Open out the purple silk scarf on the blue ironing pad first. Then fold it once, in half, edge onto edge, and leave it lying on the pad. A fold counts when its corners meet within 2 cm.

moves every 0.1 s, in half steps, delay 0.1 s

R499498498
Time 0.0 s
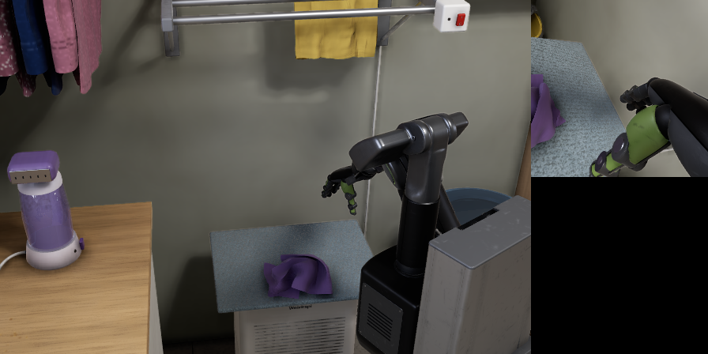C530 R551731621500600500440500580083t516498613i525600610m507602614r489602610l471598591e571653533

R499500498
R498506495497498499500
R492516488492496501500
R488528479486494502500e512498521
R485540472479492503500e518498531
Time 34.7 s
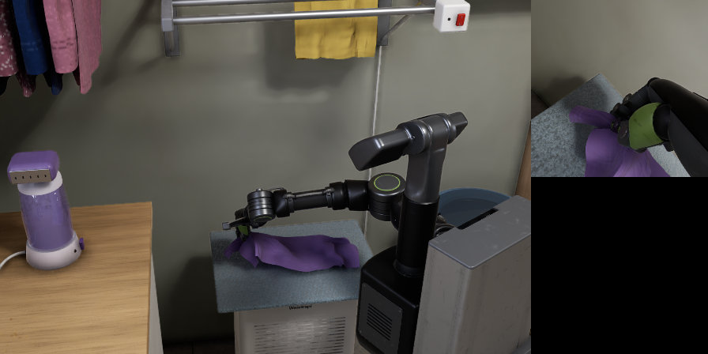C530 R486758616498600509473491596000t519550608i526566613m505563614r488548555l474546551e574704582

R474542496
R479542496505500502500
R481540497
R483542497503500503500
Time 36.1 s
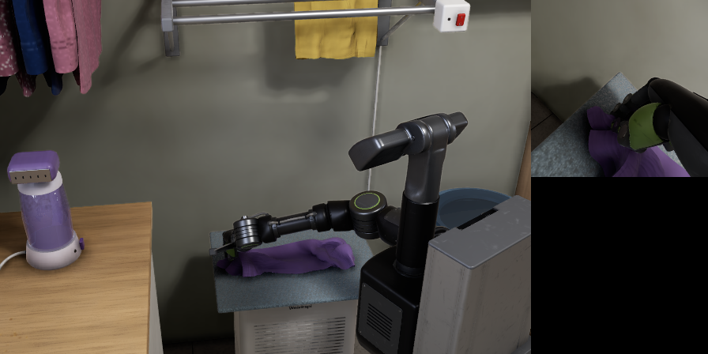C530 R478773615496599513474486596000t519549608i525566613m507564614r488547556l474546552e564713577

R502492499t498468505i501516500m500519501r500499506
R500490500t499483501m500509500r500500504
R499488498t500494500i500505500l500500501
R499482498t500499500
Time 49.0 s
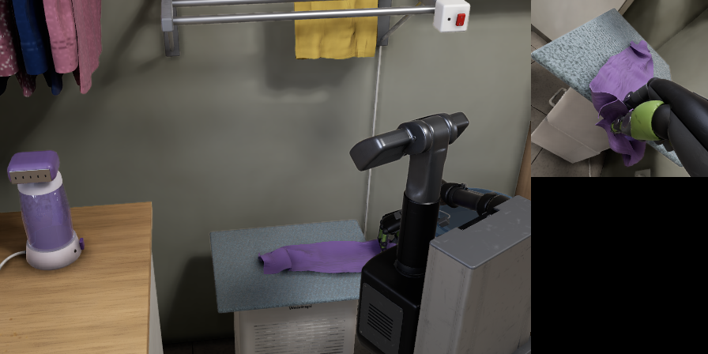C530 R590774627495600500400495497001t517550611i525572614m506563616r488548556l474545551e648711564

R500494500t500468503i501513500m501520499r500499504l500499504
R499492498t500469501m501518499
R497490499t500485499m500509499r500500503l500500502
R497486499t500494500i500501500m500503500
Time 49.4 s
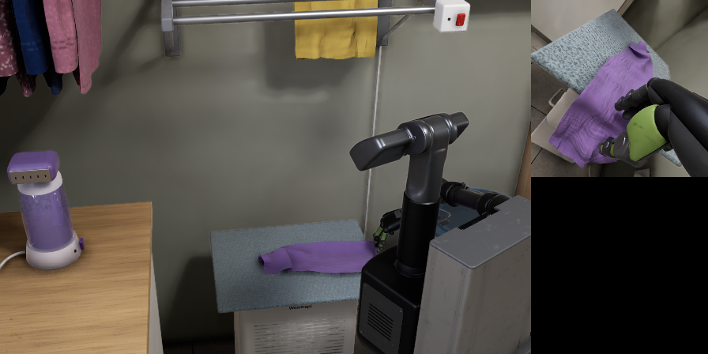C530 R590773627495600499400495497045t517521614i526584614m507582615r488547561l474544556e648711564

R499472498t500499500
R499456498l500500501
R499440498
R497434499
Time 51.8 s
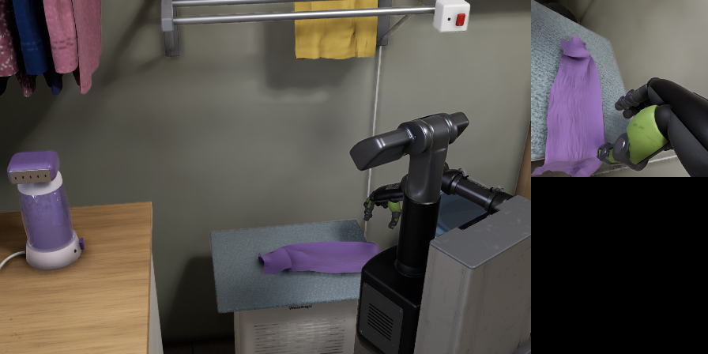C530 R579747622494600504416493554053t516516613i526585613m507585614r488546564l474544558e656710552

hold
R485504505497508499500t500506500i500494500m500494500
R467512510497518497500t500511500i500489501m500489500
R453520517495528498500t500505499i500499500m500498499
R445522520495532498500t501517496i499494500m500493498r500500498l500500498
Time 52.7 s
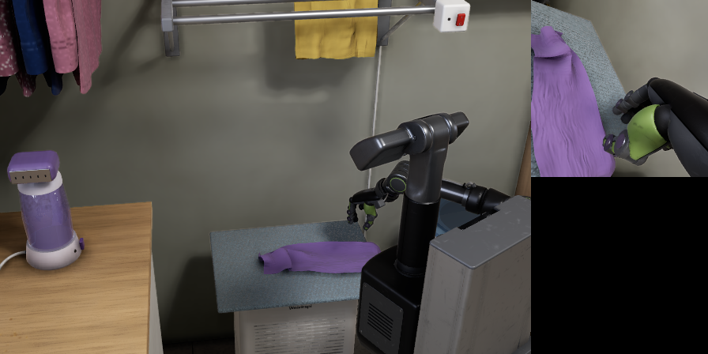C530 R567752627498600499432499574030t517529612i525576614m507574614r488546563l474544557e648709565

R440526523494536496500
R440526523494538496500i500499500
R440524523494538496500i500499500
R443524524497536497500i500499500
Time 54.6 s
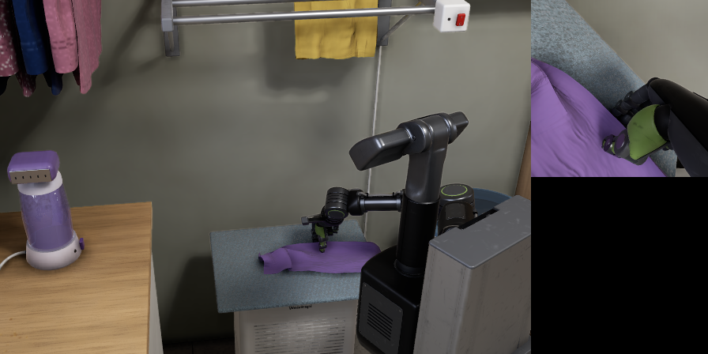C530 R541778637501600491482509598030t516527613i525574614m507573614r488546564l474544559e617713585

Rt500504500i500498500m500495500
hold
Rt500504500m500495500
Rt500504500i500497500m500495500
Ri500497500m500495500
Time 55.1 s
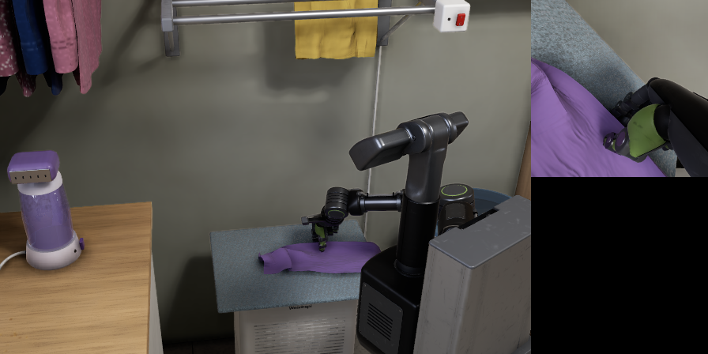C530 R541778638501600491482509598023t516531613i525572614m507568614r488546564l474544559e617713585

Rt500503500i500496500m500495500
Rt500504500i500496499m500495500
Ri500496499m500495500
Rt500504500m500495500
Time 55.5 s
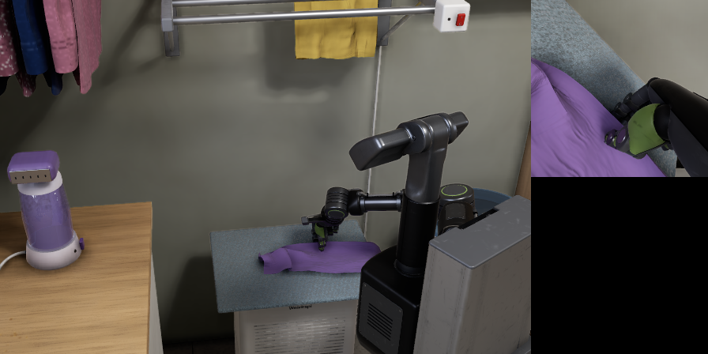C530 R541778638501600491482509598013t516535613i525566613m507562614r488546564l474544559e617713585

Rt500504500i500501501m500495500
Rt500504500m500494500
Rt500504500
Rt500504500i500499500m500494500
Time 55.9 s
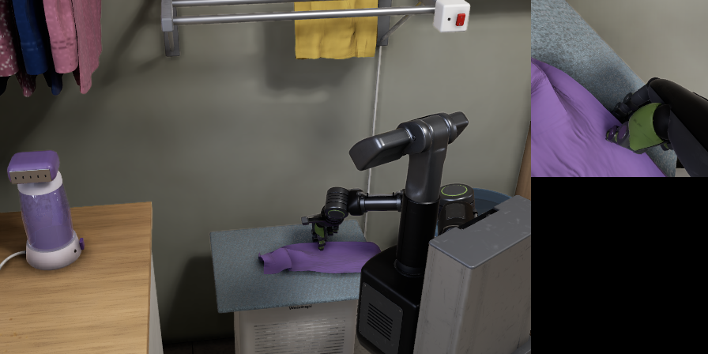C530 R541778637501600491482509598006t516539613i525567613m507556615r488546564l474544559e617713585

Rt500505500
Ri500498500m500496499
Rt500506499i500496500
R500498500t500504499i500496499
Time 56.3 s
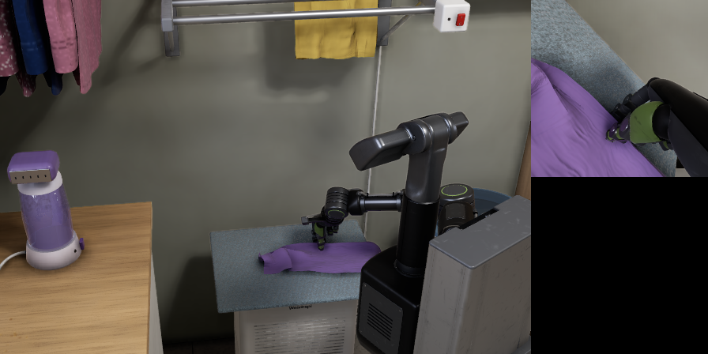C530 R541777637501600491482509598003t516540614i525565613m507554616r488546564l474544559e617713585

hold
hold
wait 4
Rt502518494i500498500m498489495r500500499l500500499
Rt504532485i499491498m496482491r500500497l501500498
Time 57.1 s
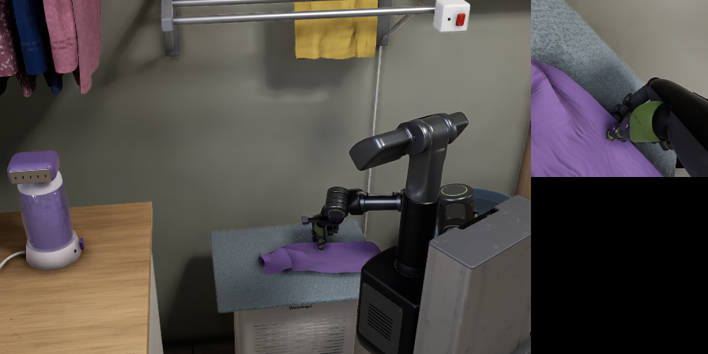C530 R541777638501600491482509598001t516541614i525562612m508554616r488546564l474544559e616713585

Rt507543474i498485495m494477486
R501492497t507543473i498486494l501500498
R501480497502500499500i498488495r500500498l500500498
R499464498504500500500t507541474m495476485r500500498l500500498
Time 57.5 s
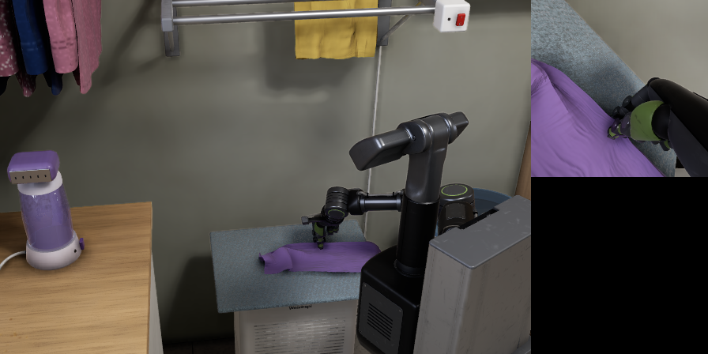C530 R541777638501600491482509598000t517544613i525557611m508555616r488546561l475544556e617713585

R498450496509500500500r500500498l500500498
R499440494514500502500r500500498l500500498
R502438490521500504500r500500498l500500498
R501442488526500504500r500500498l500500498
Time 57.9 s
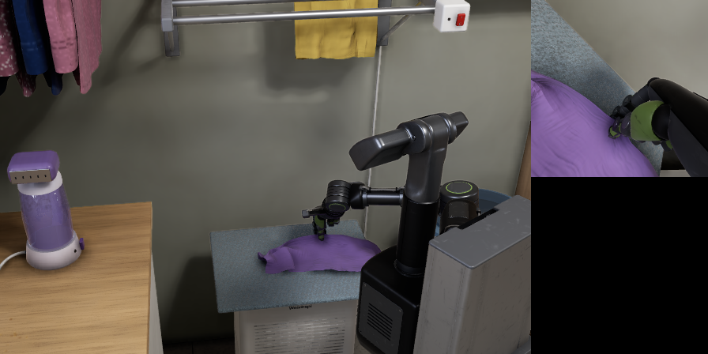C530 R541768637500600497482503598000t516545612i525558611m507555616r488546559l475544554e619710585

R501448488525500502500r500500498
R500462491518500501500
Rr500501498l500501499
R499496498503500501500
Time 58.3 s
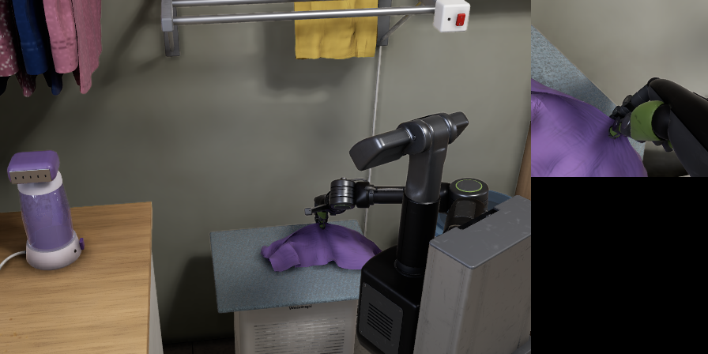C530 R541759636498599512482488598000t516545612i525558611m507555616r488546557l475544552e623708583

hold
Rr500501499
Rl500501500
hold
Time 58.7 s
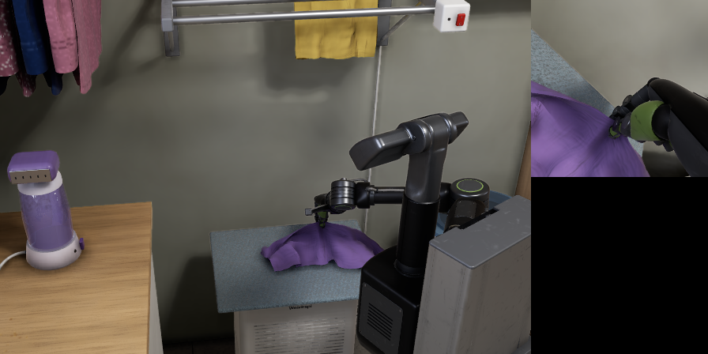C530 R541758636498599514482486597000t516545612i525558611m507555616r488547555l474545551e623708583

hold
hold
hold
hold
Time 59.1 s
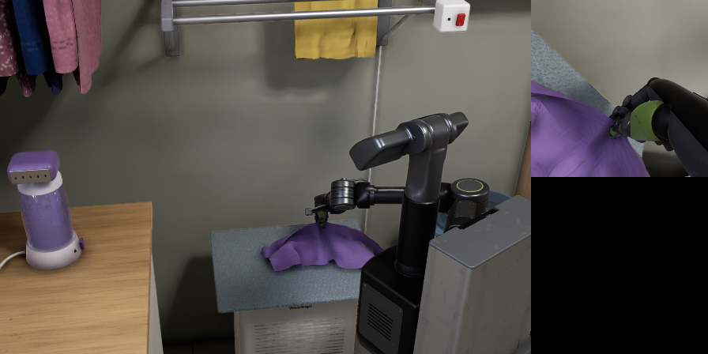C530 R541758636498599514482486597000t516545612i525558611m507555616r488548555l474546551e623708583

hold
hold
hold
R500514496514500502500
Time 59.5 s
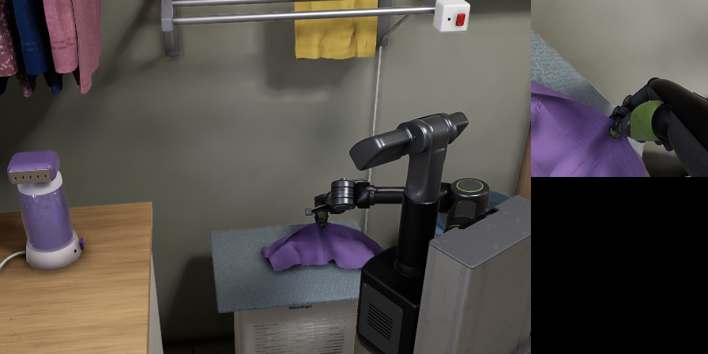C530 R541758636498599514482486597000t516545612i525558611m507555616r488548555l474546551e623708583

R500530491527500506500
R502540486533500505500
R502536484531500506500
R501534478
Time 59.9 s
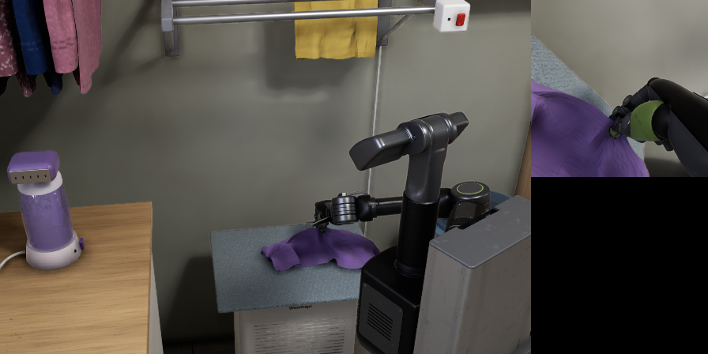C530 R541763635495596528483472594000t516545612i525558611m507555616r488548555l474546551e625710582

R501532473503500501500
R502528471493500499500
R504528470486500498500
R504526470480500496500e504506498
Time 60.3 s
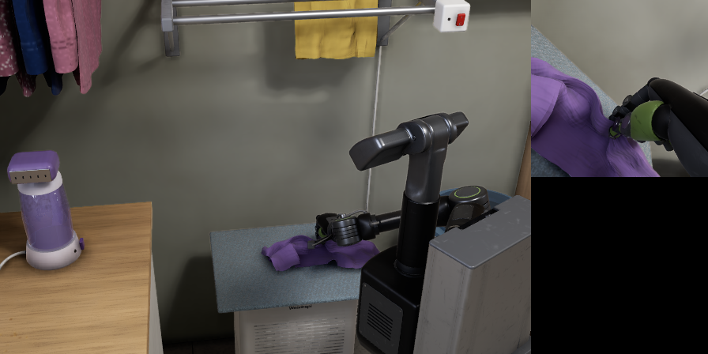C530 R542769630494594533483466593000t516545612i525558611m507555616r488548555l474546551e625713582

R502524475478500495500e502506499
R502514484483500497500
hold
hold
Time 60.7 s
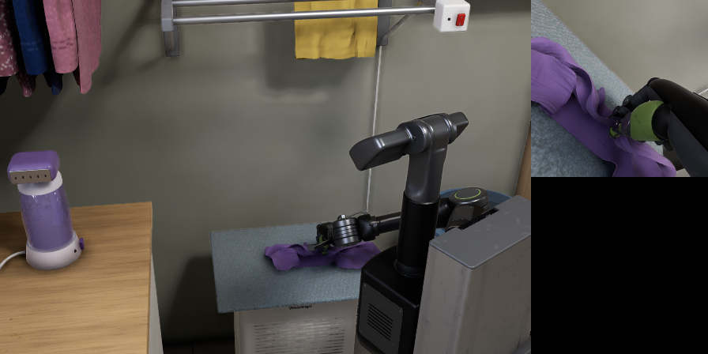C530 R542774625496598521483479596000t516545612i525558611m507555616r488548555l474546551e625713582

hold
hold
R500500500
R500502500
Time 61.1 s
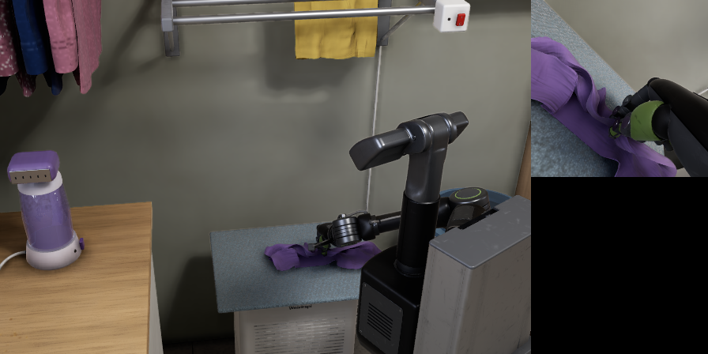C530 R542774625496598520483480596000t516545612i525558611m507555616r488548555l474546551e625713582

R500502500
hold
hold
hold
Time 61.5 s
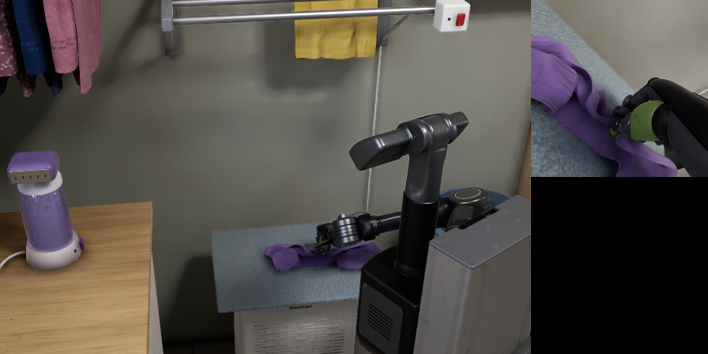C530 R542775625496598520483480596000t516545612i525558611m507555616r488548555l474546551e625713582

hold
hold
hold
hold
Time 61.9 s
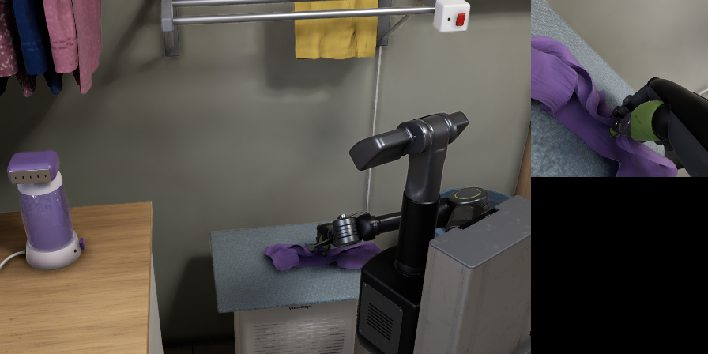C530 R542775625496598520483480596000t516545612i525558611m507555616r488548555l474546551e625713582

hold
hold
hold
hold
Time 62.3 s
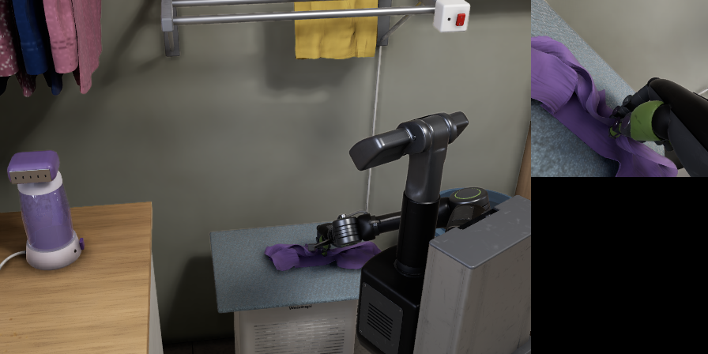C530 R542775625496598520483480596000t516545612i525558611m507555616r488548555l474546551e625713582

R499500512514498502500
R496502521524496505500
R496506520524496505500e489494505
R491504513517496503500e477466512
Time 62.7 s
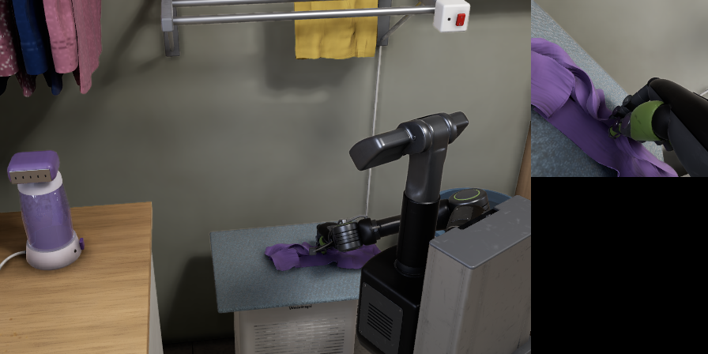C530 R542775628494595529481470594000t516545612i525558611m507555616r488548555l474546551e625714582

R489502509512496503500e459434516
R497500519514498502500e446416516
R504500529514502502500e437422511
R505502535513502501500e434434505
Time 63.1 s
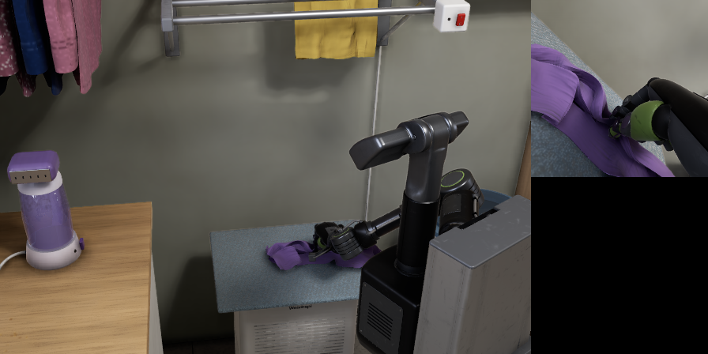C530 R541776632491592539480460589000t516545612i525557611m507555616r488548555l474546551e618703585

R501504532512502501500e428446502
R499502527512500501500e436458498
R498500514e462478498
Rt508540475e488492499
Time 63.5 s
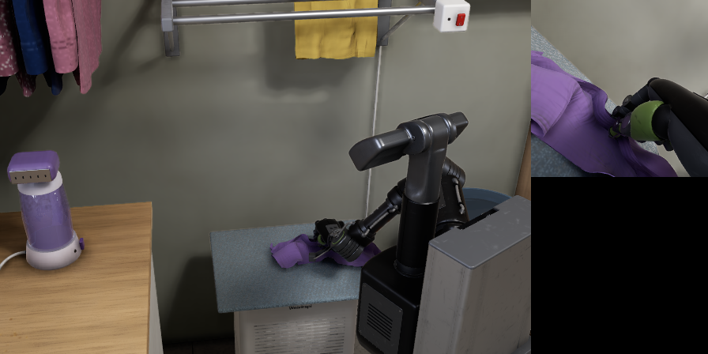C530 R541776638490588546482453587000t516545612i525557611m507555616r488548555l474546551e604692585

hold
hold
hold
hold
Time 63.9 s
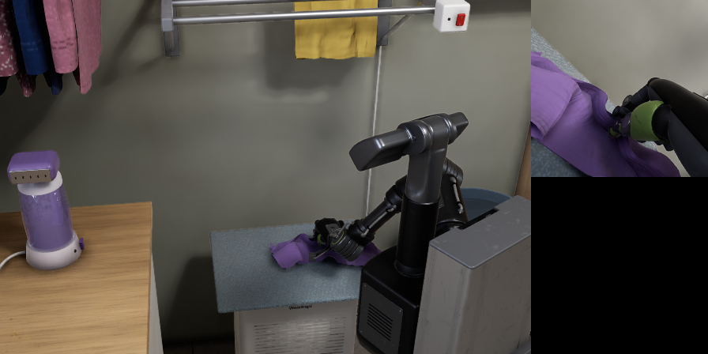C530 R541776638490588546481453586000t516545612i525557611m507555616r488548555l474546551e603691585

R498498496
hold
hold
hold
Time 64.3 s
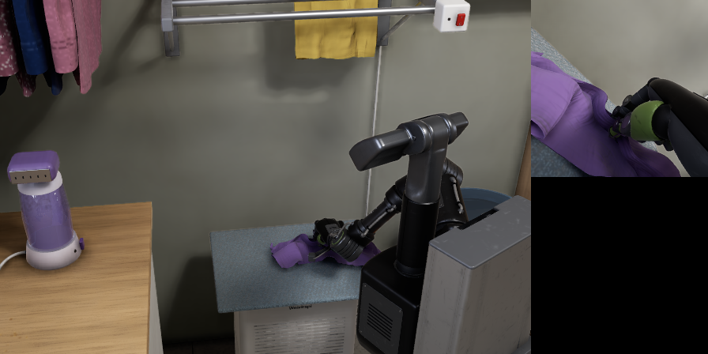C530 R541776638490588546482453586000t516545612i525557611m507555616r488548555l474546551e603691585

hold
hold
hold
hold
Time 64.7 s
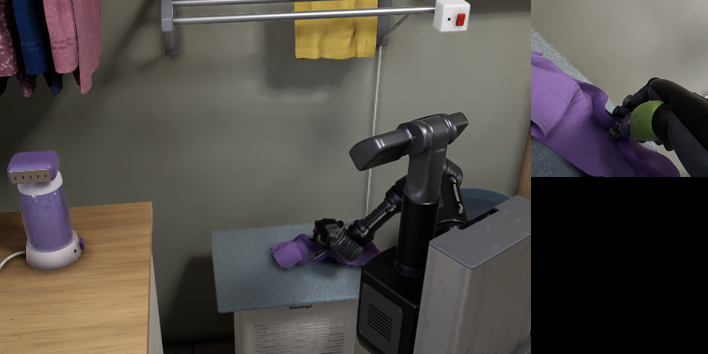C530 R541776638490588546481453586000t516545612i525557611m507555616r488548555l474546551e603691585

hold
hold
hold
hold
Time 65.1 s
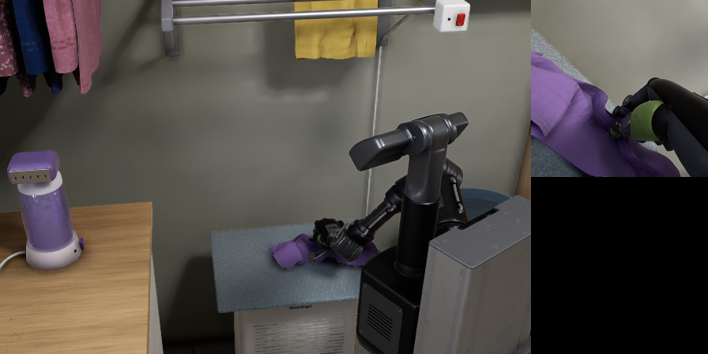C530 R541776638490588546481453586000t516545612i525557611m507555616r488548555l474546551e603691585

hold
hold
hold
hold
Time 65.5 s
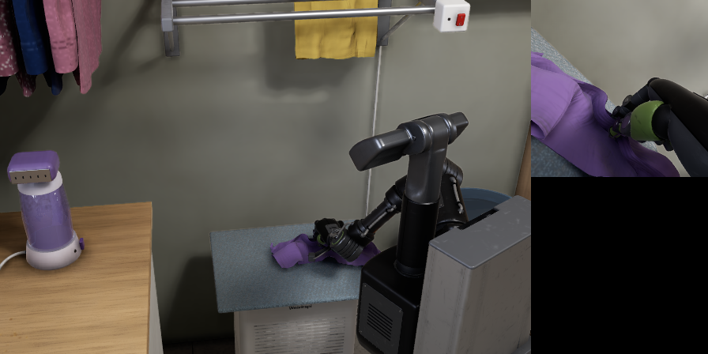C530 R541776638490588546481453586000t516545612i525557611m507555616r488548555l474546551e603691585

hold
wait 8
R499496498
R501478497493502499500
R501456497485502496500
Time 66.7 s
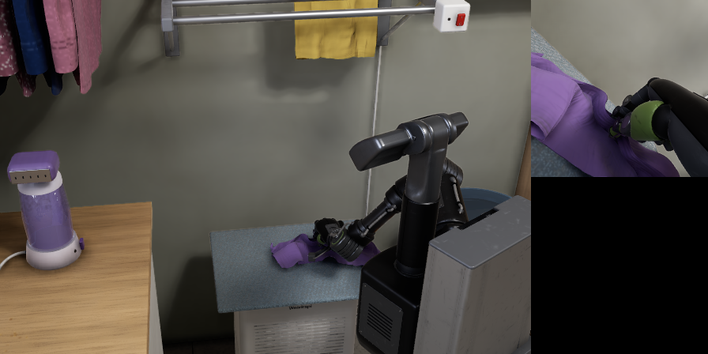C530 R541776638490588546481453586000t516545612i525557611m507555616r488548555l474546551e603691585

R500442496482500495500
R499444494482498495500
R502466484480500496500
R502490475480500496500
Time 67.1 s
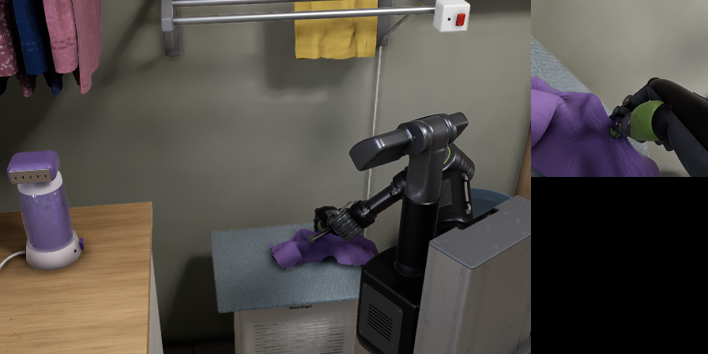C530 R541767637493593536481463591000t516545612i525558611m507555616r488548555l474546551e608683582

R502518471483500497500
R502536471483500497500
R502542471480500496500
R503536472478500495500
